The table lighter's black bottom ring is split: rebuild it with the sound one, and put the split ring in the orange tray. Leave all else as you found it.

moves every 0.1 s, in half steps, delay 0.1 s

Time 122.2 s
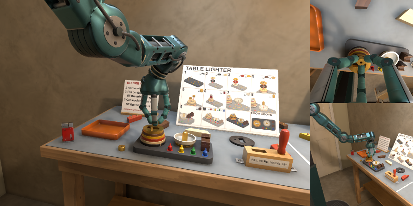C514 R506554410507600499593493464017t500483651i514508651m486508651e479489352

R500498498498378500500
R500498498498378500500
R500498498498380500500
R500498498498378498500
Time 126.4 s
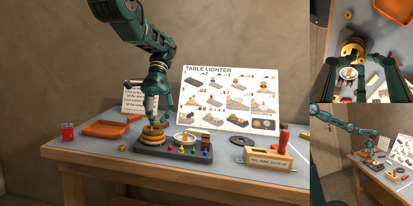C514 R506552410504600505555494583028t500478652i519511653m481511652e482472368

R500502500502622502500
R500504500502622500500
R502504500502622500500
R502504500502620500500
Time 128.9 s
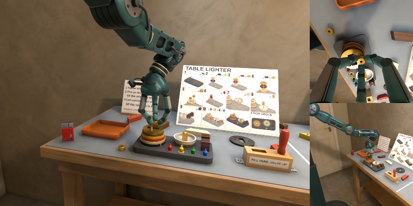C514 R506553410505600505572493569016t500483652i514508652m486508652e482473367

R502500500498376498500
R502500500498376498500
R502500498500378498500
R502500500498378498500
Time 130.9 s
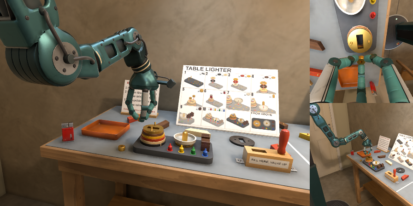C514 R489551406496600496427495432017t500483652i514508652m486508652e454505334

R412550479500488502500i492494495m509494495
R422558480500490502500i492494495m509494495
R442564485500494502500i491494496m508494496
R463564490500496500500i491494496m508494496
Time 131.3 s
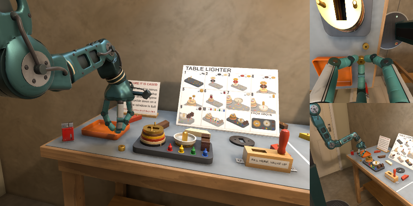C514 R472562402496600495432494427017t500483652i514508652m486508652e449508327

R482552495t500509496i491493495m509494495
R492536497t500510495i489492494m511493494
R500516500t500511495i488491493m512492493
Rt500508496i492494495m508494495
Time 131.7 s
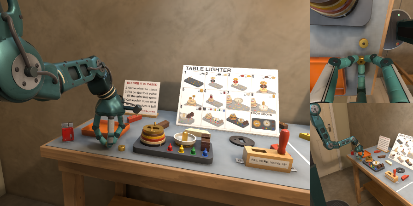C514 R468571401496600495433494426017t500483652i514508652m486508652e448508326

Ri492494495m508494495
Ri492494495m508494495
Rt500506497i494495497m506496497
Rt500502499i498498499m502498499
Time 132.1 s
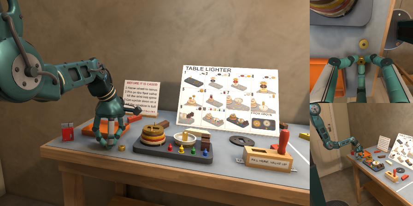C514 R469572401496600496433494426017t500483652i514508652m486508652e448508326

Rt500499500i501500500m499500500
Rt500499500i501501500
Rt500498500i501501500m499501500
Rt500498500i502501500m498501500
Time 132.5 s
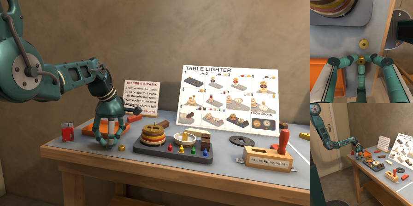C514 R469572401496600496433494426021t500480652i516509652m484509652e448508326

Rt500498500i502501500m498501500
Ri503501500m498501500
Rt500499500m498501500
Rt500499500i502501500
R500498500
R500492500
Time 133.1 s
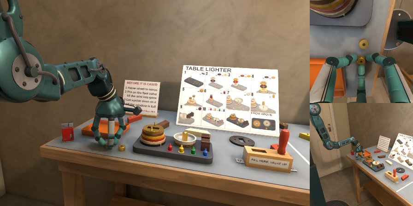C514 R469571401496600496433494426027t500478652i519511652m481511652e448508326

R500484500m499501500
R500480500
R500482500
hold
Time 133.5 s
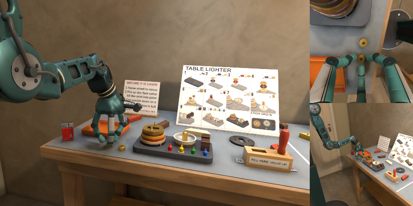C514 R469568401496600496433494426028t500478652i519511652m480511652e448508325

R500496500
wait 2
Rt500499501m500500501
Rt500491503i508505503m492504503
Rt500471506i525514506m475514506
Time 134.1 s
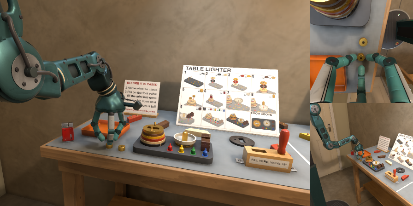C514 R469568401496600496433494426033t500475653i521512653m479512653e448508325

Rt500455503i542524503m459524503
Rt500449496i544525497m456525497
Rt500465494i531518494m469518494
hold
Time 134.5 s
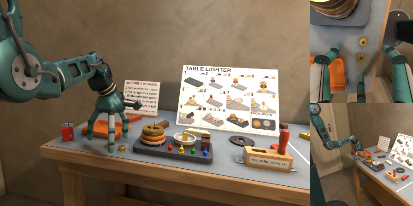C514 R469568401496600496433494426140t500420654i567539655m433539655e448508325

hold
hold
Rt500501500
R500498500t500507500i498499500m502499500
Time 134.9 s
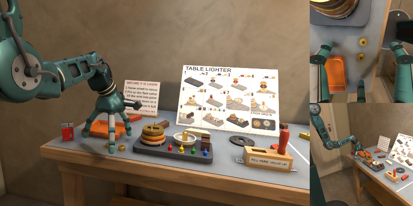C514 R469568401496600496433494426148t500415652i573542652m427542653e448508325

R502482500t500514500i493496500m507496500
R504464501i490494500m510494500
R512444502t500509500i490494500m510494500
R524434502t500505500i490494500m509495500
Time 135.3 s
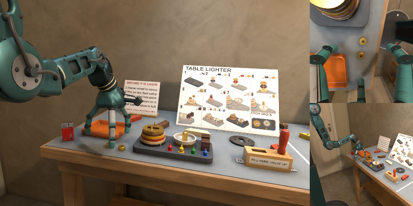C514 R470561401496600496433494426127t500429653i563536653m437536653e448508326

R540434504500500500500t500504500i490494500m509495500
R554442504502502498500t500504500i490494500m510494500
R566456506t500506500i491495500m510494500
R576470505503502496500t500507500i496498500m504498500
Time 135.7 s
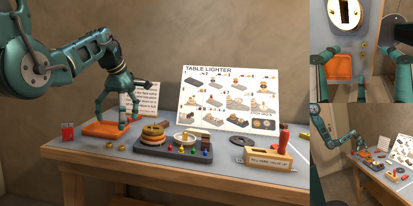C514 R480549402497600497432496427105t500435653i551529653m449530653e451507329

R580482508t500508500i497498500m504498500
R580490508503502496500t500497500m502499500
R580498508503502496500t500501500i491495499m508495499
R576506505503502496500t500502500i499500500m501500500
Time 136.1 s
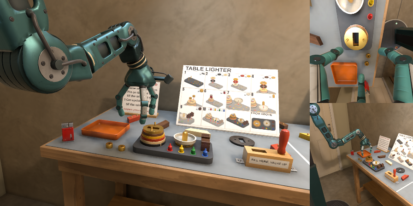C514 R496547404499600499431498427096t500438653i547527652m453527653e457505334

R556516504t500503500
R534522501t500504500
R514516500
R504506501
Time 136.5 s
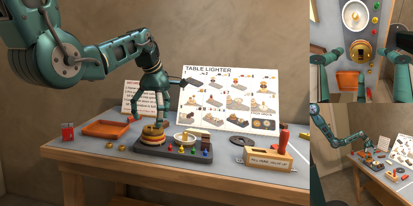C514 R505550404499600499431499428094t500444653i547527653m453527653e461504335

hold
hold
hold
R500518500
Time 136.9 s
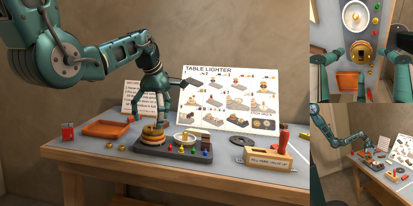C514 R505550404500600499431499428094t500444653i547527653m452527653e461504335

R500536500502500500500
R500554500
R500562500
R500556500
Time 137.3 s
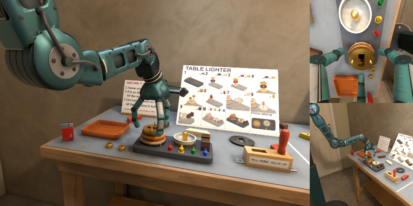C514 R505560404499600500431500428094t500444653i547527653m452527653e460504334

R500540500
R500520500
hold
hold
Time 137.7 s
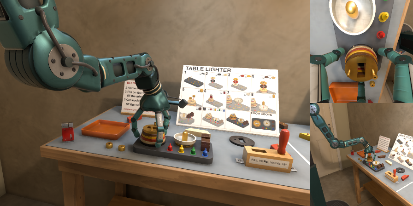C514 R505565404500600500431500428094t500444653i547527653m452527653e460504334

hold
Rt500505500i496498500m504498500
hold
Rt500505500i496498500m504498500
Rt500505500i496498500m504498500
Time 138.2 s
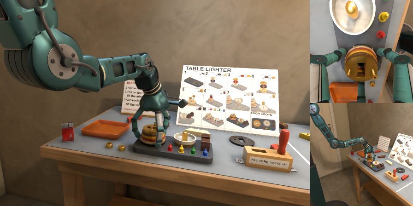C514 R505565404500600500431500428085t500450653i544525653m456525653e460504334

Rt500505500i496498500m504498500
Rt500505500i496497500m504498500
Rt500501500i499499500m501499500
Rt500506499i492496499m508495499
R500500500t500512498i485491497m516491497
Rt500516496i480489495m520488495
R500490500t500516497
R500476500
R502460502t500515497
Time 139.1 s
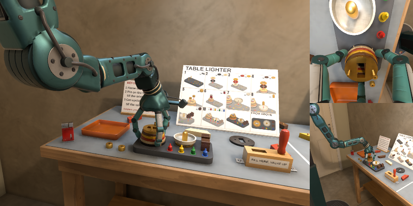C514 R505564404500600500431500428078t500453652i540523652m458524652e460504334

R500452500
R500444500
R500442500
R482450497
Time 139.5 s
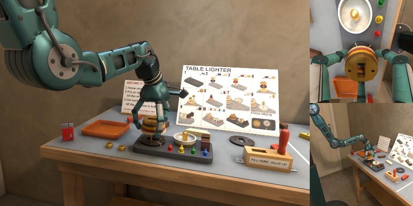C514 R505555404500600501431500428078t500453652i540523652m458524652e460504334

R447466490
R417488486498498500500
R401510483
R401532483500498500500
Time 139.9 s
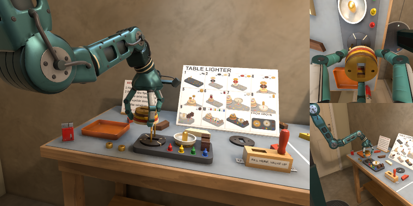C514 R494549403500600500431500427078t500453652i540523652m458524652e454507330

R408552482
R429564487500498502500
R453572491
R476564496
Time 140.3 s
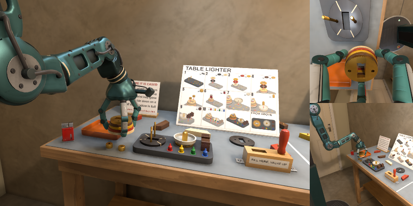C514 R476560400500600500432500426078t500453652i540523652m458524652e448509322

R488546498
R498524500
hold
hold
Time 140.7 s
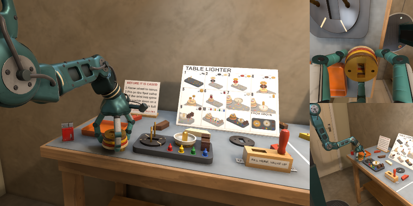C514 R474569399500600500432500426078t500453652i540523652m458524652e448509322

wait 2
R500500500t500511498i486492497m515491497
Rt500504500i495497500m505497500
Rt500499500i501500500m499500500
Rt500499500i501501500m499501500
Rt500498500i501501500m499501500
Rt500498500i502501500m498501500
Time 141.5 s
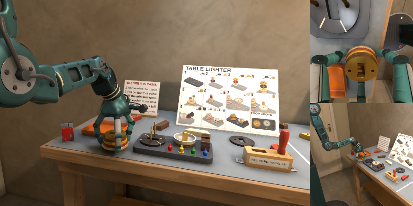C514 R474569399500600500432500426084t500450653i543525653m456526653e448509322

Rt500495500i505503500m495503500
Rt500495500i505503500
Rm498501500
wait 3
R500498500
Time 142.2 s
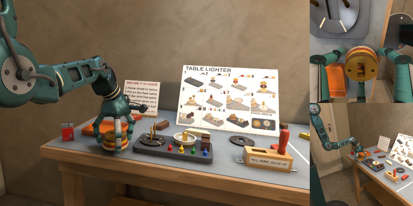C514 R474569399500600500432500426093t500445653i548527653m452528653e448509322

R500486500
R500472500
R500458500
R500450498
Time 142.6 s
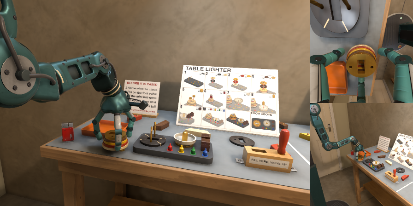C514 R474564399500600500432500426093t500445653i548527653m452528653e448509322

R500454500
R500464500
R500480500
hold
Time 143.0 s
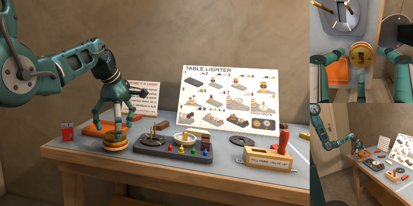C514 R474557399500600500432500426093t500445653i548527653m452528653e448509322

hold
hold
R502488502500502500500t500506500i495497500m504497500
R506474503500508500500t500511499i490494499m509495499
R513470506500520500500t500512497i490494497m510494498
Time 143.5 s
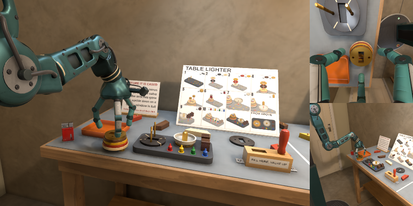C514 R475554399500600500431500428084t500451652i543525652m456525653e448509323

R521476507500532500500t500512492i490494492m510494493
R527486510500540500500t500511488i489494486m510494488
R531492511498542500500t500511487i490494487m511494486
R531498511498542500500t500510492i491495492m510495491
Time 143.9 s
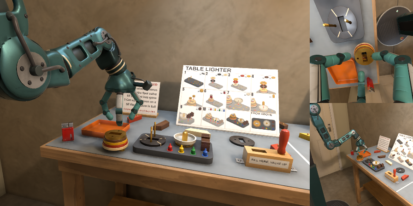C514 R480551401499600500415500448051t500466640i529517639m470517641e450507329

R529498510500542498500i497498497m503498495
R527498510500542498500i497498499m502499499
R529498510500542500500t500500502m502499499
R529498510500542500500t500495505i494497498m507496498
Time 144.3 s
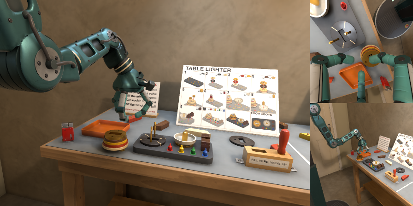C514 R485551403500600500404500472040t500473637i524514636m475515636e452506334

R529498510500542500500t500497500i499499500m502499500
R528498512498540500500t500504497
R529500510498540500500t500505496
R527506510500540500500
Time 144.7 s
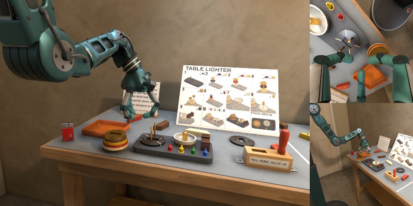C514 R492550406500600500400500504036t500473637i522513636m477513636e455501343

R525516508500538500500
R517524507500526500500
R508526503500512500500
hold
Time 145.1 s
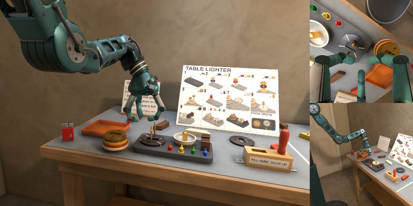C514 R495554407500600500403500523036t500474636i523513636m477513636e458499348

R500506500
hold
hold
R500516500500502500500
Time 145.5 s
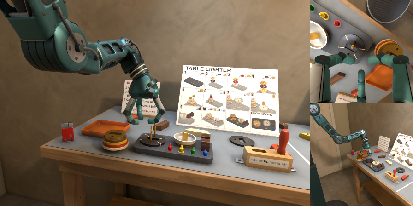C514 R495555407500600500403500524036t500474636i523513636m477513636e458499348

R500536500500504500500
R500558500
R500568502
R500560500
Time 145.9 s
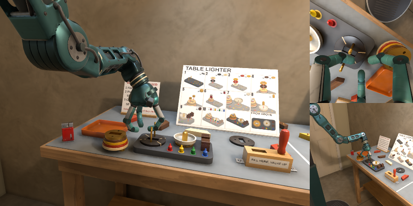C514 R495566407500600500403500525036t500474636i523513636m477513636e458498349

R500542500
R500522500
hold
Rt500499501
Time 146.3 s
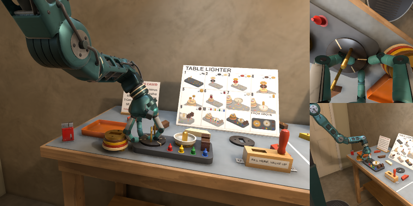C514 R496571407500600500403500525035t500474636i523513636m477513636e459497350

Ri500500501
Rt500502501i498499501m502499501
Rt500504501i496498501m504498501
hold
Rt500499500i496498500m504497500
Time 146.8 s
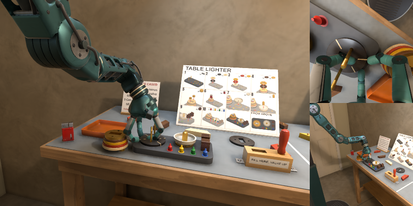C514 R496571407500600501403500525030t500477637i520512636m480512637e459497350

Ri496497500m505497500
Rt500499500i499500500m501500500
R498504498498500500500t500504498i496498497m504498497
R500504498t500509496i492495494m508495494
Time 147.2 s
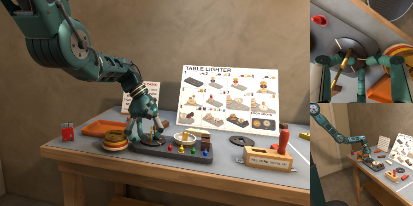C514 R495571407500600500403500525027t500475636i518510636m483510636e459497350

R500500498t500511494i488493491m512493491
R500486498i489493492m511493492
R500472500t500510495i489493492m511493492
R500460500i489493492m511493492
